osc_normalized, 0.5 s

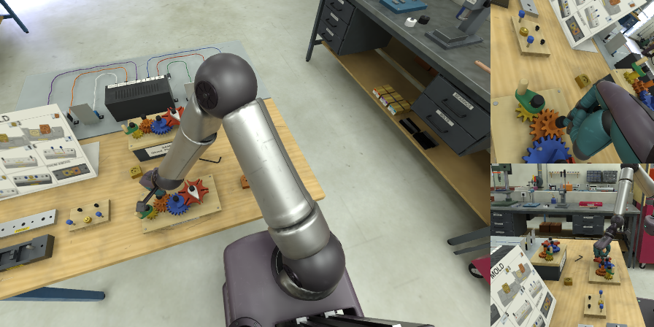R 397 398 101, 1 2 -100, 64 77 2, 0, tips 21 43 81, 18 42 122, 6 43 75, -10 40 66, -23 39 60. Base. Camera 8 141 837, 53 -9 -84, -17 -99 0

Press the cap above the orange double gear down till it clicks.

[-0.017, 0.026, 0.166, 0.000, 0.000, 0.000, 1.00, 0.000, 0.000, 0.000, -0.008, 0.052, 0.014, 0.000, 0.000, 0.000, 0.000, 0.000, 0.000, 0.000, 0.000, 0.000, 0.000, 0.000, 0.000]
